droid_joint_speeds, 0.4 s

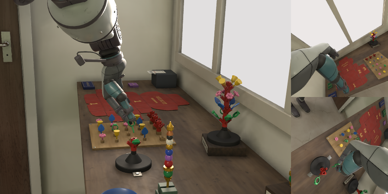R joints 112 42 -121 107 -111 50 147, 683 -186 112, 44 -48 -76, -5 83 -56, 0, tips 21 45 153, 24 70 154, 9 55 79. L joints 90 52 -37 121 67 -110 51, 611 252 537, 0 0 -100, -100 0 0, 119, tips 22 14 152, 30 -130 154, 6 -130 154. Torso joints 529. Camera 481 -1182 463, 23 93 -27, 97 -24 2

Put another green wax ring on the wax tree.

[-0.06, -0.05, 0.06, -0.04, -0.12, 0.26, 0.44, 1.00, 0.000, 0.000, 0.000, 0.000, 0.000, 0.000, 0.000, 0.000, 0.000, 0.00, 0.00, 0.00, 0.00, 0.00, 0.00, 0.00, 0.00, 0.000, 0.000, 0.000, 0.000, 0.000, 0.000, 0.000, 0.000, 0.000, -0.001]
